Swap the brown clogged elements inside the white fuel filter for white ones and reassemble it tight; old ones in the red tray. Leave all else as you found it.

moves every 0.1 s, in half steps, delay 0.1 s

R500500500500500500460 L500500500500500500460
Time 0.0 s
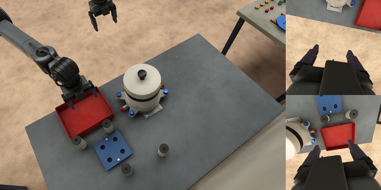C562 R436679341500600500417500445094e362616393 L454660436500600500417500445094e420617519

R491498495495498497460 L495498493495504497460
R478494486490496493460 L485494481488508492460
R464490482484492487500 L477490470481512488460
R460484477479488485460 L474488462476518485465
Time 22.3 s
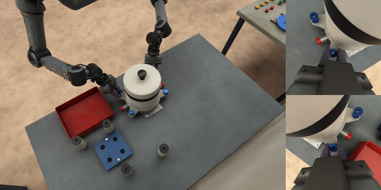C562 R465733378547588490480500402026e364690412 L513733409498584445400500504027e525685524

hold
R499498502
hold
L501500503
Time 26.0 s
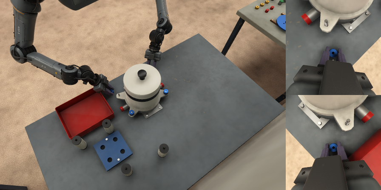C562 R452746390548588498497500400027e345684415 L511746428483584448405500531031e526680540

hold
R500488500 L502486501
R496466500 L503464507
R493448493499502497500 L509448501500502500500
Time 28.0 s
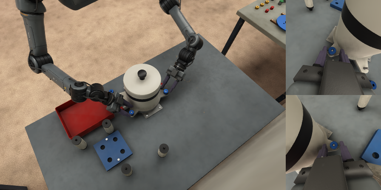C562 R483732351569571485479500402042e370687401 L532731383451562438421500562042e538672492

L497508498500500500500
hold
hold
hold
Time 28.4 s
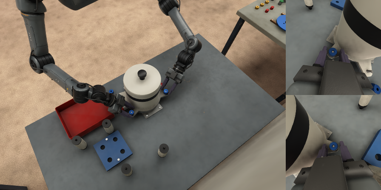C562 R484734350569571485479500402042e371687401 L531734382452562438421500561042e537672491

R500500500
hold
R501500498
hold
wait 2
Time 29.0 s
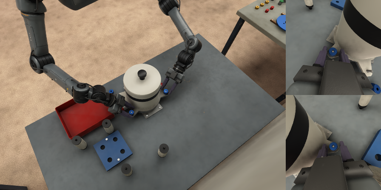C562 R484734350569571485479500402042e371687401 L531733382452562438421500561042e537672491

R500500500500500500460 L500500500500500500460
R500500500500500500460 L500500500500500500460
R500500500500500500460 L500500500500500500460
hold
R500500500500500500468
L500500500500500500469
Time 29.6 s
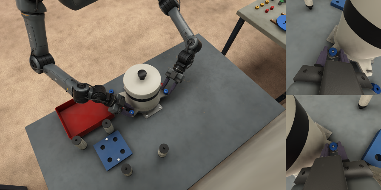C562 R484734350569571485479500402027e371687401 L531734382452562438421500561031e537672491

hold
hold
R503500499500492500500 L498502499500492500500
R506498499502476501500 L498502496500478500500
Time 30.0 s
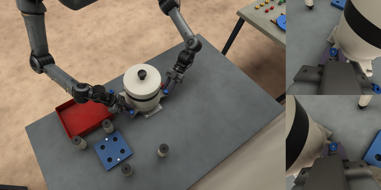C562 R484734350569571485480500402026e371687401 L531733382452562438421500561026e537672491

R506498499502464501500 L499502494500466500500
R506500499501462498500 L499502494497462501500
R506498499501472498500 L499502494497470501500
L498502496
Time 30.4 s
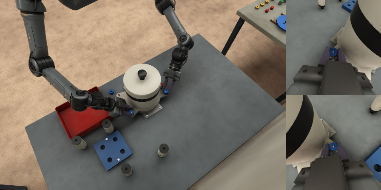C562 R484734350570571503504500400026e375683393 L531733382469562428408500540026e532679501

hold
hold
R506498499501498498510 L498502496500500500510
R506498499501498498504 L498502496500500500505
hold
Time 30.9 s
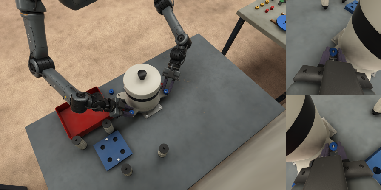C562 R484734350570571505507500400026e376682391 L531733382471562427407500537026e531681503

hold
hold
hold
L500500500
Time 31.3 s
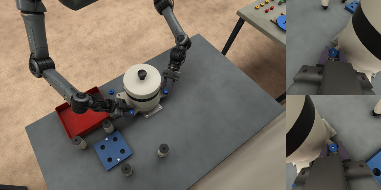C562 R485734350570571506508501400030e376682390 L531734381471561427407500537031e531681503

hold
R505500503 L501500491
R516500512 L499500476
R517500506 L493498474
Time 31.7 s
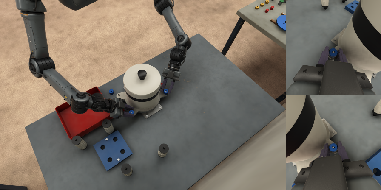C562 R485734350570571506508501400030e377682390 L531734381471562427407500537031e531681502

R513500491500500500500 L486498489
R495500485 L490500515
R471500489 L502502539
R463500495 L512502538
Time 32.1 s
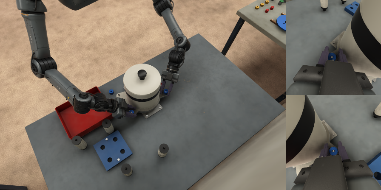C562 R487734350570571506508501400031e378682390 L530733379471561426407500537032e530681501

R472500506 L516502515
R500500514 L511500486
R530500512 L499498464
R539500506 L487498464
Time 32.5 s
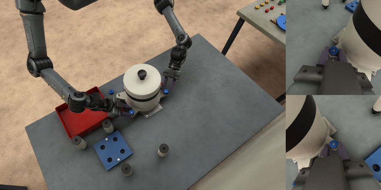C562 R482734351570571505507500400031e374682391 L532734382470561427407500537032e531680503

R526500493 L484498485
R498500485 L489498514
R468500487 L500502538
R461500494 L513502536
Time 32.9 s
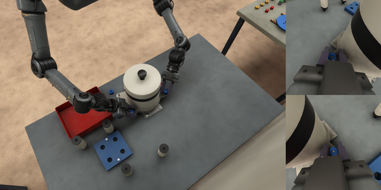C562 R487734350570571506508501400031e379682390 L530733379471561426407500537032e530681501

R474500507 L516502515
R500500514 L511502486
R530500512 L498498461
R539500506 L487498464
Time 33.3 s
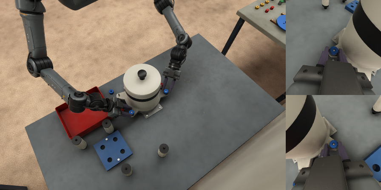C562 R482733351570571505507500400031e374682391 L532734382470561427407500537032e531680503

R526500493 L484496485
R498500485 L490498515
R468500487 L500502538
R461500494 L513504536
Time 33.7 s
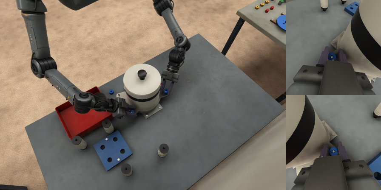C562 R487733350570571506508501400031e378682390 L530733379471561426407500537032e530681501

R472500506 L516504515
R500500514 L510502488
R531500515 L497498463
R539500506 L487498464
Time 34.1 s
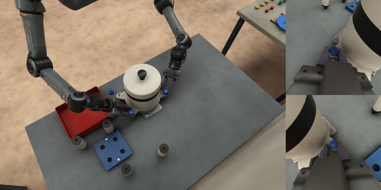C562 R482733351570571505507500400031e374682391 L532734382471561427407500537031e531680503

R526500493 L484498485
R500500486 L489498514
R470500488 L501500536
R461500494 L513502536
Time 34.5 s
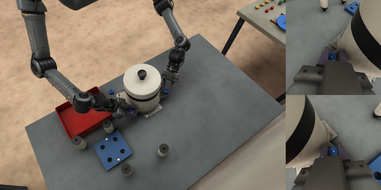C562 R487733350570571506508501400031e378682390 L530733379471561427407500537032e530681501

R472498506e479506515 L516502515
R500498514 L511502486
R532500513 L498498461
R539500506 L487498464
